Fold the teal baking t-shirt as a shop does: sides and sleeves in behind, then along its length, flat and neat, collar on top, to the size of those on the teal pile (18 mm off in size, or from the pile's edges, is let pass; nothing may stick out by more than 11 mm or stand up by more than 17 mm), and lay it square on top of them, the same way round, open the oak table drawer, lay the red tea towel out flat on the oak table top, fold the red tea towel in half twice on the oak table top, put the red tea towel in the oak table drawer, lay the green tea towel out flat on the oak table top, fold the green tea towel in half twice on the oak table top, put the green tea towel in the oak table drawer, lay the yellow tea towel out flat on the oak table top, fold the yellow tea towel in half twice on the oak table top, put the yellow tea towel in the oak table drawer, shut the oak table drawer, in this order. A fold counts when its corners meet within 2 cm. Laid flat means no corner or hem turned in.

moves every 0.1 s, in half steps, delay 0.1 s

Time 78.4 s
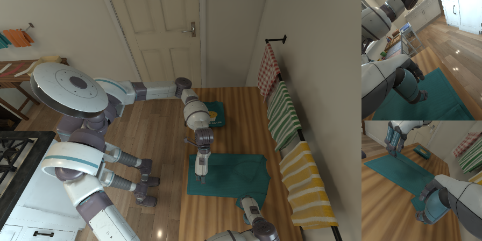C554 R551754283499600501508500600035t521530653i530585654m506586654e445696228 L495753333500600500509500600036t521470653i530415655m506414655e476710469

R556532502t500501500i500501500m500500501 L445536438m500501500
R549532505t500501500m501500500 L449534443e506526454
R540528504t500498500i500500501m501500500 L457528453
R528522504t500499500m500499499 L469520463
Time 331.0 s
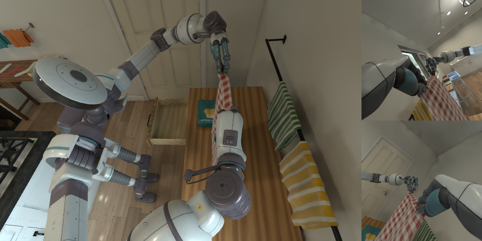C554 R523618331519567572517425564000t520548654i531561655m506561655e418629221 L528620394506567426494574566000t521452654i532437655m506438656e451649520

R590532494498508499500 L590532494500492500500
R594538491497508501500 L593536493502492501500
R594538491497506501500 L594538491503492499500
R592540490498506499500 L594540491503492499500
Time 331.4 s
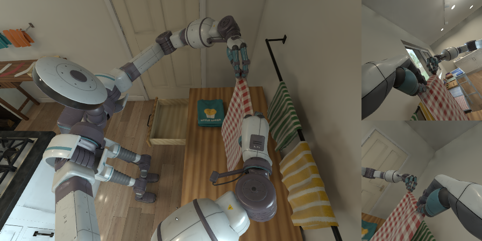C554 R545626329522568570521427565000t520548654i531561655m506561655e433630230 L549628392510568427490574567000t521452654i532437655m506438656e462652509

R592542490498508499500 L593542493503492499500
R591544492497508501500e554510542 L593542493503492499500e544504450
R591546492497508501500e555510547 L593546493503492499500e542504446
R591548492497508498500 L593548493503492499500e542508442
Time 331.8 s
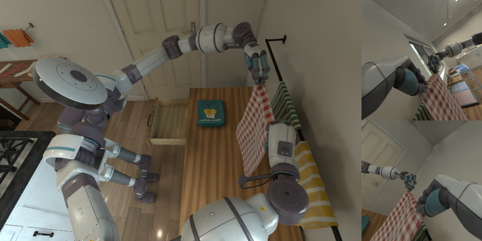C554 R562634328524569569524427564000t520548654i531561655m506561655e443632237 L567636391512569428488573568000t521452654i532437655m506438656e469653500

R592552490497508498500 L593550493503492499500e539512439
R586552491497508501500 L585550493503492499500e539510439
R574554493497508501500 L575554494503492499500
R555550495497508501500 L557554496503492499500
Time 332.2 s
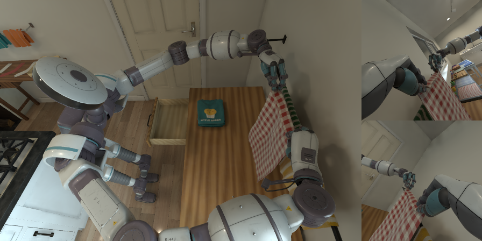C554 R584647326527570566527429564000t520548654i531561655m506561655e459639252 L588649389515570430484572568000t521452654i532437655m506438656e480656483

R534550496497508501500 L536552499503492499500
R508550498 L511550502
R486552500497502498500 L488552504503500499500
R464556501496500500500 L465556506
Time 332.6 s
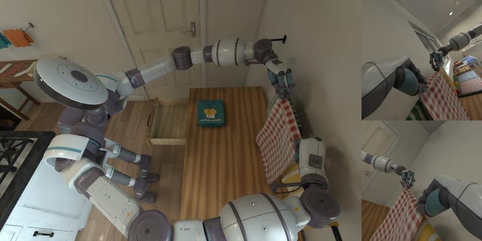C554 R590658326529571564530430564000t520548654i531561655m506561655e460645253 L594661388517571431482571568000t521452654i532437655m506438656e481662482

R445562500497498501500 L450562508504502500500
R431566503497496501500 L434570510504502500500
R424570503496496502500 L425572509503502499500
R421572504e450516444 L424572511502504501500
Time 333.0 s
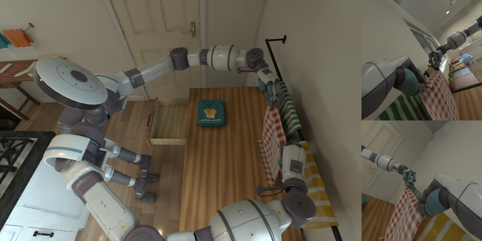C554 R581671326528572563529431566000t520548654i531561655m506562655e454648244 L585673389516573433483569571000t521452654i532437655m506438656e476667491

R421570504499496502500 L425570509502506501500
R422568502499494502500 L425570509502506501500
R424570503496496502500 L425570509503504502500
R423568505496496502500 L427568510503504502500
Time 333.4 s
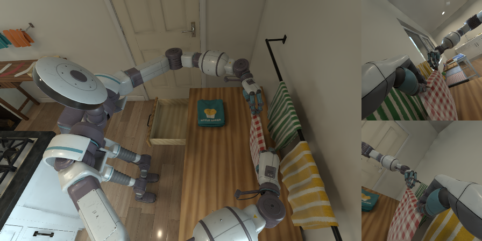C554 R565686328526574563527432568000t520548654i531561655m506562655e444653233 L569689390514574434485568572000t521452654i532437655m506438656e467675504

R421566504497494501500 L425568509502506501500
R421568504499494502500 L425572509502506501500
R423568505498496503500 L425570509503504502500
R423570505498496503500 L425570509504504500500
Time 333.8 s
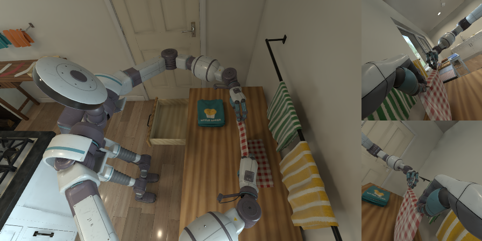C554 R549701329523575562526434570000t520549654i531561655m506562655e435659225 L553704392512575435487566574000t521452654i532437655m506438656e457681513

R423568505497496501500 L425568509503504499500
R423568505497496501500e465518477 L425570509502504501500
R423568505496494502500 L425570509503506502500e460512529
R423568505 L426572507503506502500
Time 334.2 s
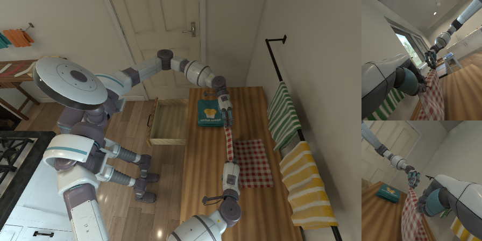C554 R533717330521576561524435572000t520549654i531561655m506562655e427665220 L537719393510576436489565575000t521452654i532437655m506438656e448686520

R423566505499496502500 L428568508502504501500
R421570504496494502500 L425574509503504502500
R423566505 L425568509504504500500
R425566506497496501500 L425570509504504500500
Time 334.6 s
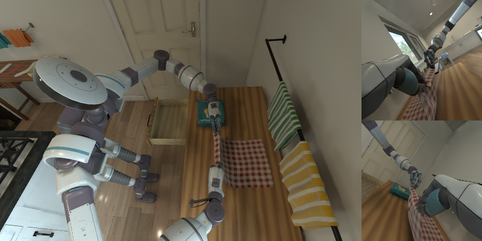C554 R517732332518578560522437575000t520549654i531561655m506562655e419670216 L521734394507578437491563577000t521452654i532437655m506438656e440690525

R423568505499496502500 L426570507502504501500
R423568505497496501500 L426570507502506501500
R425568506496496502500 L426570507504506500500
R427564506496494502500 L428568508504504500500
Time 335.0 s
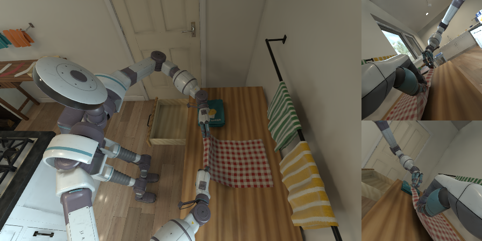C554 R501747333517579559521439576000t520549654i531561655m506562655e412676213 L505749396505579438493562578000t521452654i531437655m506438656e432694529

R430560505 L431564508503504502500
R437554505497496501500 L438556508503504502500
R443548504497496501500 L446550506503504499500
R453538503497496501500 L456542505503504499500
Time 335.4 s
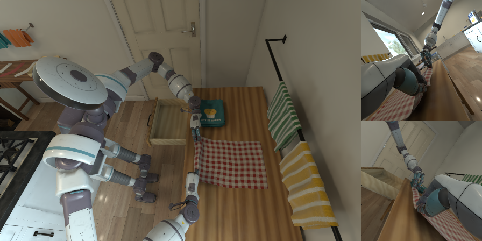C554 R485762334514581558518441578000t520549654i531561655m506562655e406682212 L490764397503580441496560580000t521452654i531437655m506438656e424697532

R463530502497496501500 L463534505504504500500
R473522502496496502500 L473522504504504500500
R481514500496496502500 L482516503502504501500
R490506501 L492508502502502501500
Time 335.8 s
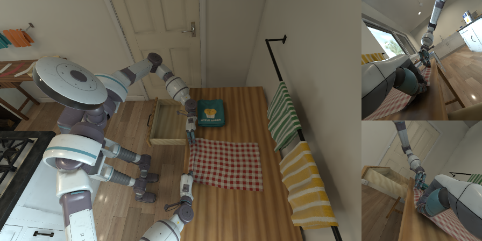C554 R478769335512582556516443580000t520549654i531561655m506562655e405684212 L483771398502582442498558582000t521452654i531437655m506438656e423699532

hold
hold
R498496499
R498494499 L499496502
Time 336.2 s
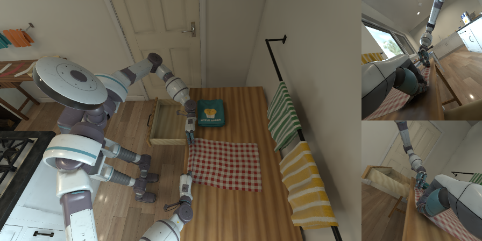C554 R477769335511582556516443581000t520549654i531561655m506562655e406684212 L482772398501582443499557582000t521452654i531437655m506438656e423699532

R506484499 L504486500
R514472500503500499500 L514472500
R524456499503502499500 L525458497498498499500
R533448497503504499500e506476499 L534448496
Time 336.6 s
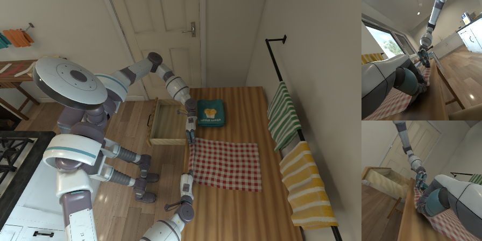C554 R480766335511582557516442580000t520549654i531561655m506562655e406683212 L484768398501582443498558582000t521452654i531437655m506438656e423697532

R538444496e510472499 L537444498497498501500
R540446497503502499500e512474500 L540444497497498501500
R540448497e511482502 L541448495497498501500
R543450497503504499500e511482502 L543448497498496499500
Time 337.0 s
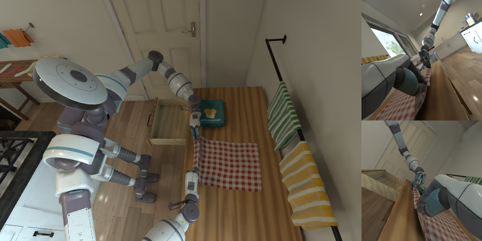C554 R488754335513580558517441579000t520549654i531561655m506562655e408678212 L492756397502581441497559581000t521452654i531437655m506438656e426694532

R544452495 L543450497498496499500
R545450496503504499500 L543450497497498501500e520482494
R545452496 L545450496497498501500
R545454496501502498500 L547452497498496499500
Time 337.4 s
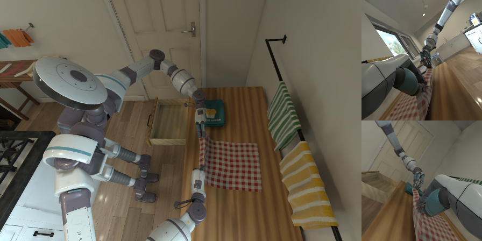C554 R497743334514579559519439577000t520549654i531561655m506562655e411674212 L502745396503580440496560580000t521452654i531437655m506438656e431691530

R548454495501504498500 L548454495498496499500
R548454495503504499500 L547452497
R549454494 L547452497497498501500
R548454495503502499500 L548454495496496500500
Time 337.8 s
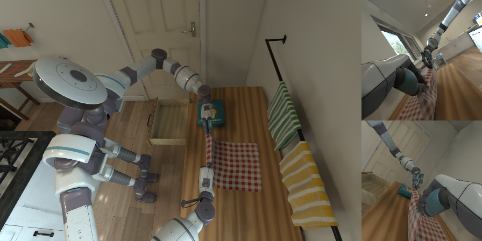C554 R508733333515578560520438576000t520549654i531561655m506562655e415670214 L512735395504579439494561579000t521452654i531437655m506438656e436688528

R549454494501504498500 L548454495
R549454494501504498500 L549452498498496499500
R548454495503504499500 L548452495498496499500
R551456495503504499500 L548454495
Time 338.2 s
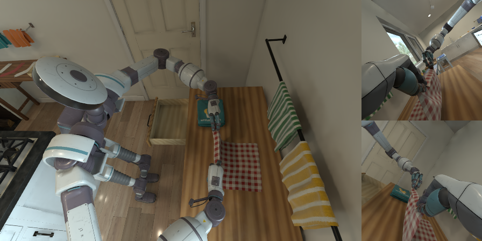C554 R520721332517577561521437574000t520549654i531561655m506562655e421666217 L524724394506578437492563577000t521452654i531437655m506438656e443686524

R549456494 L549454498498496499500
R548456495501504498500 L547454497
R548454495 L547454497497496501500
R548454495503504499500 L547454497497496498500
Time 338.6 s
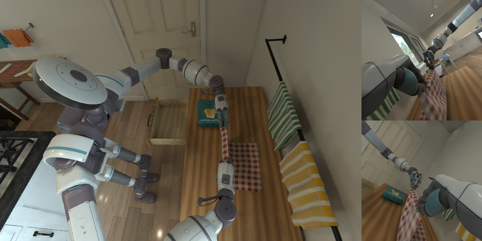C554 R531712330519577562522436573000t520549654i531561655m506562655e426663219 L535714393507577436491564576000t521452654i531437655m506438656e448684520

R548454495503506499500e520476513 L547454497497496498500
R549456494e524476515 L547454497498496499500
R548454495501504498500e524482515 L548452495498494499500
R548456495501506498500e524488515 L548454495498494499500
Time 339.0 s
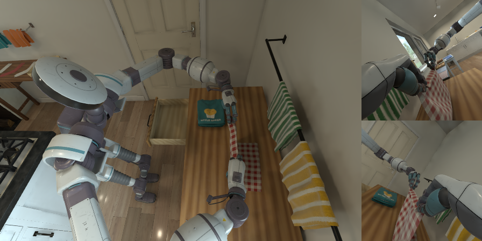C554 R540703330520576562524434572000t520549654i531561655m506562655e430659222 L544705392509576435490565575000t521452654i531437655m506438656e453682517

R548454495503506499500e521484516 L548452495498496499500e526478479
R549452494 L547454497498496499500
R549454494501504498500 L547452497498494499500
R548460495501506498500 L547458497497494501500
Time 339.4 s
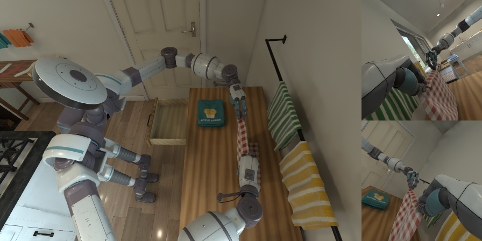C554 R551692329522574563525433570000t520549654i531561655m506562655e435656226 L555695391511575435488566574000t521452654i531437655m506438656e459677512

R548456495502506497500 L550452496
R549454494503506499500 L548454495498496499500
R549454494503506499500 L548454495498494499500
R550454496 L549456498498494499500
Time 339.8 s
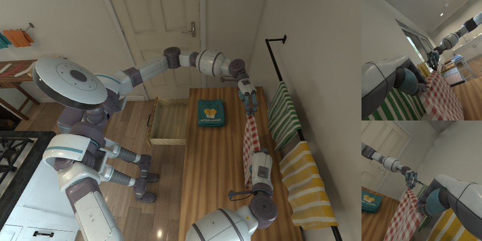C554 R563682327525573564528432567000t520549654i531561655m506562655e442652232 L567684390513574433485568572000t521452654i531437655m506438656e466673504

R550456496501504498500 L549456498497494498500
R551458495501506498500 L549454498
R549458494501506498500 L548456495498496499500
R549456494501506498500 L550454496498494499500
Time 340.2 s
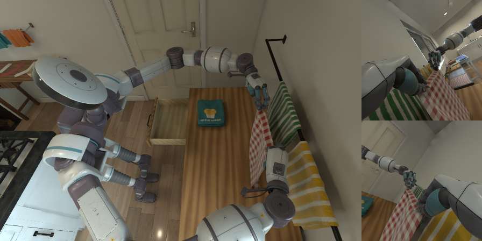C554 R573672327527572564529431566000t520549654i531561655m506562655e449649238 L578674389515572432484569570000t521452654i531437655m506438656e472669497

R551456495501506498500 L551458495498492499500
R553458496501506498500e531482537 L553458496
R553458496501508498500e527476536 L550456496498494499500
R548458495501508498500 L547456497498492499500
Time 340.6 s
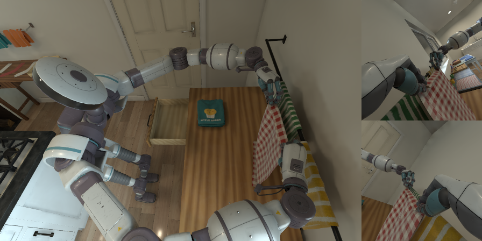C554 R583664326530571564530430564000t520549654i531561655m506562655e454646244 L588667388518571432482570569000t521452654i531437655m506438656e477666490

R537452495 L537452498
R525460495 L524460499
R518464497 L516464498
R510474499500502500500 L510474499
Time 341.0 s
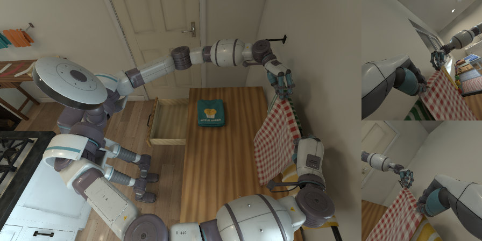C554 R591655325532571563532429563000t520549654i531561655m506562655e459642252 L595657387520571432480571568000t521452654i531437655m506438656e481660482

R506488499 L506486502
hold
R501498498
hold
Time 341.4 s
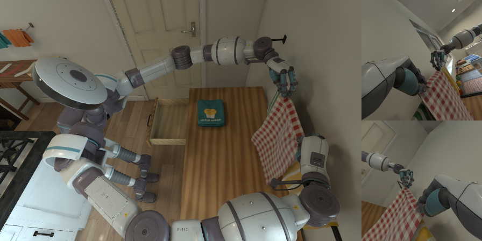C554 R592653325532571563532429563000t520549654i531561655m506562655e461641254 L596655387520571432480571568000t521452654i531437655m506438656e482658480

hold
hold
hold
hold
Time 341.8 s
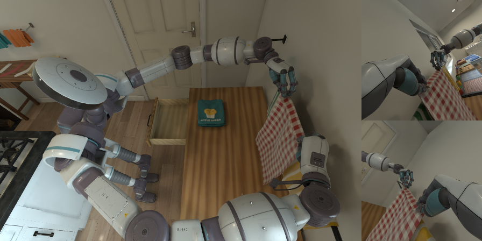C554 R592652325532570563532429563000t520549654i531561655m506562655e461641254 L596655387520571432480571568000t521452654i531437655m506438656e482658480

hold
hold
hold
hold
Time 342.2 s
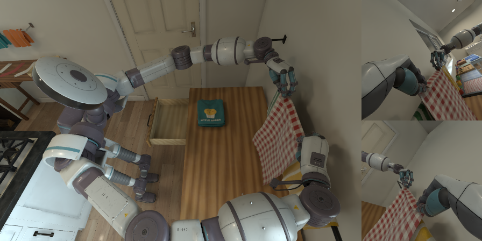C554 R592652325532570563532429563000t520549654i531561655m506562655e461641254 L596655387520571432480571568000t521452654i531437655m506438656e482658480

hold
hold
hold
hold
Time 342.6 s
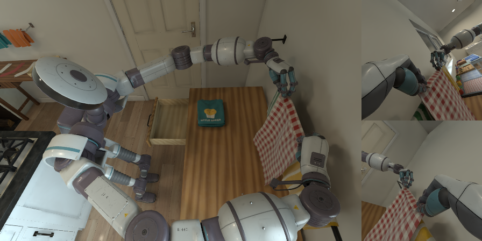C554 R592652325532570563532429563000t520549654i531561655m506562655e461641254 L596655387520571432480571568000t521452654i531437655m506438656e482658480

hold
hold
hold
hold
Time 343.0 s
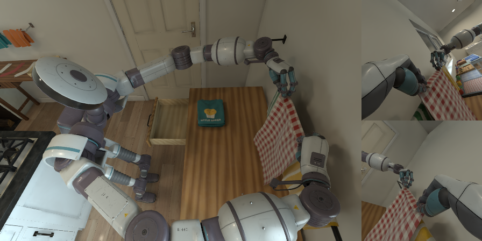C554 R592652325532570563532429563000t520549654i531561655m506562655e461641254 L596655387520571432480571568000t521452654i531437655m506438656e482658480

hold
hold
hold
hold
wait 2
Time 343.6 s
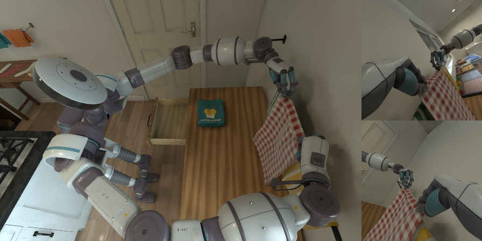C554 R592652325532570563532429563000t520549654i531561655m506562655e461641254 L596655387520571432480571568000t521452654i531437655m506438656e482658480

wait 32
R498498499 L501496503
R500482500 L499482502
R500466500 L498466499
R500460500 L498460499
R498470499 L497468501
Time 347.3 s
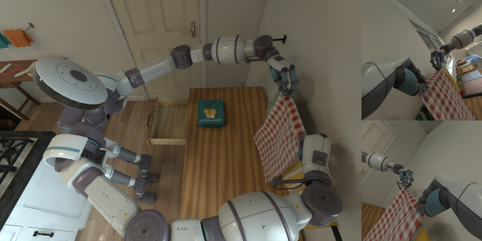C554 R592648325532570563532429563000t520549654i531561655m506562655e461638255 L596650387520571432480571568000t521452654i531437655m506438656e482655479

R494488501 L494488501
R490510501 L492512502
R478534500 L481536504502500501500
R468550501499498502500 L469550504502504501500
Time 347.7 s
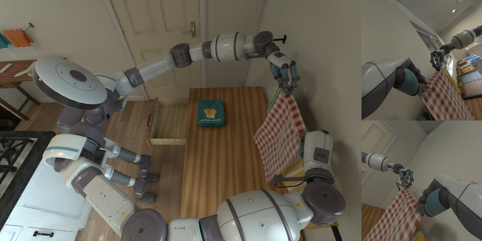C554 R590647325532571563532429563000t520549654i531561655m506562655e458639252 L595649387520571432480570568000t521452654i531437655m506438656e481656482

R458562502497496501500 L461560506502504501500
R450568504497494501500 L453568506503504499500
R443574504 L445576508503504499500
R437576505499496502500e464522453 L438578508502506501500
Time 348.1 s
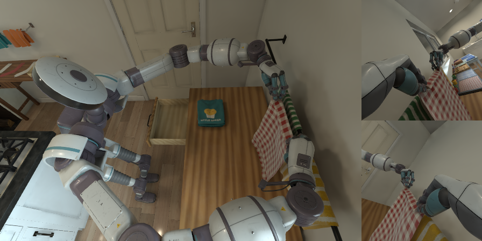C554 R583659326530572563531430565000t520549654i531561655m506562655e454643245 L587661388519572433481569570000t521452654i531437655m506438656e477662490

R433576504496494502500e460520455 L435574508502506501500e464532553
R430572505496494502500e459522457 L434572507503504502500
R430566505 L432568506503504502500
R428572504499496502500 L431574508503506502500
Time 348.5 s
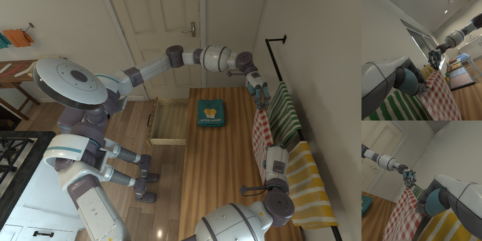C554 R567676328528573562529432567000t520549654i531561655m506562655e443649233 L571679389516574434483568572000t521452654i531437655m506438656e467670504

R431570503496494502500 L432572509502506501500
R433572504496494502500 L434570507502506501500
R432570506499494502500 L434570507
R430572505499494502500 L434570507503504502500
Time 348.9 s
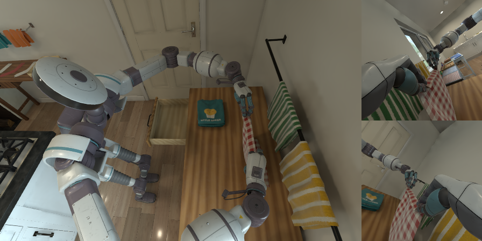C554 R554689329526574562528433569000t520549654i531561655m506562655e437654227 L558692390514575435485567573000t521452654i531437655m506438656e461676510

R430570505496494502500 L432572506503506502500
R430570505 L432570506503506499500
R430570505499496502500 L432572509502504501500
R429570507499494502500 L432572509503504502500
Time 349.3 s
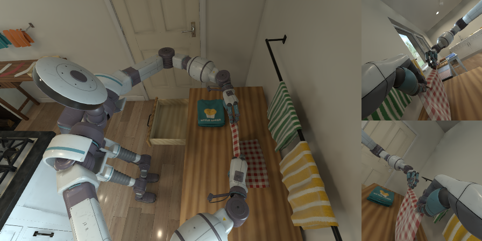C554 R539705330523576561526435571000t520549654i531561655m506562655e429660221 L544707392512576436487565575000t521452654i531437655m506438656e452681518

R432568506496494502500e470520483 L432572506503506502500
R432568506e470514483 L434570507503506499500
R432570506497496501500e469524485 L434570507503504499500
R430570505497494501500e469528485 L434572507503504502500
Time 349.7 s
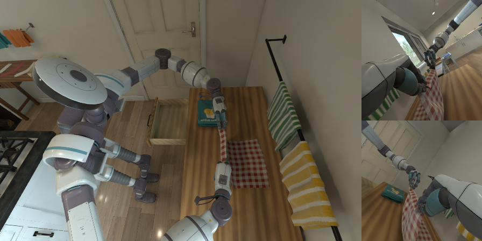C554 R525720331521577561524436573000t520549654i531561655m506562655e422665217 L529722393510577437490564576000t521452654i531437655m506438656e444686523

R433566504499494502500e473524487 L435568505503504502500
R432572506498496503500 L434574507503506502500
R434566507497496501500 L435568508503506499500
R432568506497496501500 L434570507502504501500
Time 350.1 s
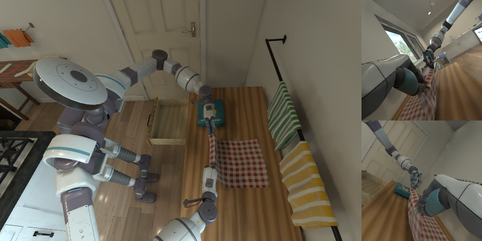C554 R510735333518578560522437575000t520549654i531561655m506562655e415672214 L514738395507578438491562578000t521452654i531437655m506438655e436690528

R432568506496494502500 L432570506503504502500
R433566504 L434568507504504500500
R436566504497496501500 L438566508503504499500
R437562505497496501500 L440564504502506501500
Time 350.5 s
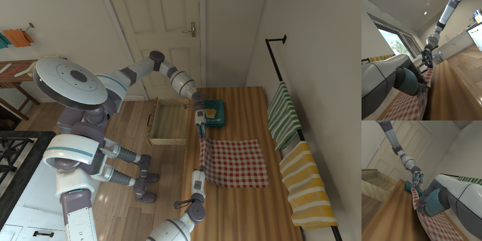C554 R493752334516580559520439577000t520549654i531561655m506562655e408679212 L498754396505580440494560580000t521452654i531437655m506438655e427695531

R445554505499496502500 L446558506503506502500
R453550503498496503500 L453550506504504500500e488504504
R460542503496494502500 L462542504503504499500e491500503
R469532504 L469534504502504501500e494502501
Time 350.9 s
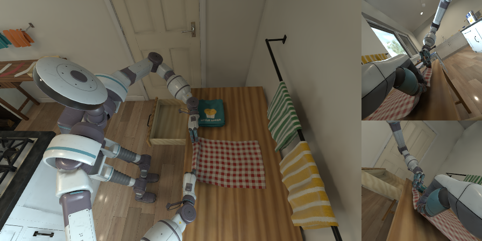C554 R482764335513581558518441578000t520549654i531561655m506562655e405683212 L486766397503581441497559581000t521452654i531437655m506438655e424697532

R477524502497496501500 L477524502503504502500e497504501
R483516501497496501500 L484516502504504500500
R493506500 L493506500
hold
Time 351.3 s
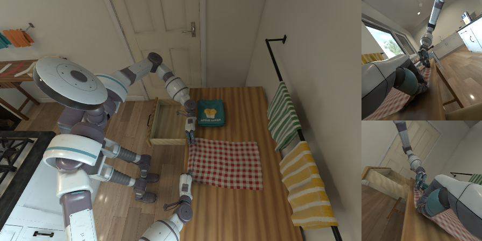C554 R477768336512581557516442580000t520549654i531561655m506562655e405684212 L482771398501582443499557582000t521452654i531437655m506438655e423698532

hold
hold
R502498501t503519493i498488495m501494496 L501500498t502479492i498513495m501506496
R502498504t502513496i498494497m500497497 L499498497t501486495i498507497m500503497
R501496506t502502499i499507501m500504499 L499498494t501496498i498495500m500496499
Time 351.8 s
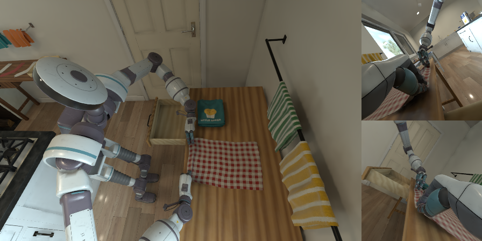C554 R477768336511582557516442580000t520549653i530562655m506562655e406684212 L482771398501582443499557582000t521452654i532438655m506438655e423698532

R501496506t502501500i500503500m500503500 L499498494t501496499i499497500m500498499
R501496506t503497500i500505499m500506500 L499496494t502498499i499492500m500494500
R501498506t502498501i500501499m500503500 L500496496t502496499i500491501m500497500
R501498506t502495500i500505499m500505500 L500498496t503499499i500488499m500494500
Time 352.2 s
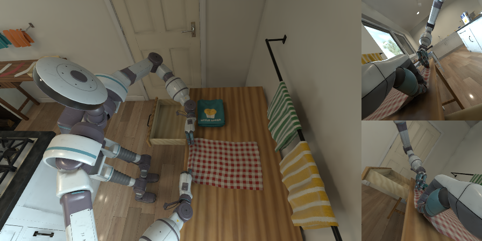C554 R478768337511582557516442580000t521549653i530567655m506566655e406684212 L481770397501582443499557582000t520453654i530435656m506435654e424698532

R502496504t500493500i500507500m500506500 L499498494t502505499i500491497m500494500
Rt499491500i500509500m500509500 Lt500510500i500494499m500492500
Rt499491500i500509501m500509500 Lt499512500i500494500m500491500
Lm500493500
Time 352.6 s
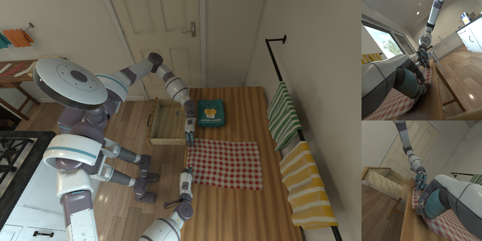C554 R478767338511582557516442580012t522542653i530575654m506574654e407684212 L481770396501582443499557582010t522455653i530424653m506427654e424698532

R499500502i500503500
hold
R499500494 L501500506
R498500484 L502500516
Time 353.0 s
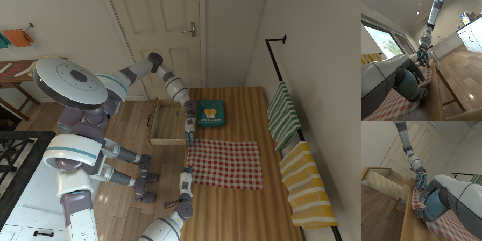C554 R478767338511582557516442580023t521536653i530580655m506580655e407684212 L481770396501582443499557582023t521463653i530420654m506420654e424698532

R498500473 L502500527
R498500466 L502500534
R497500465 L503500535
R498500470i500499500 L504500531t500501500m500499500
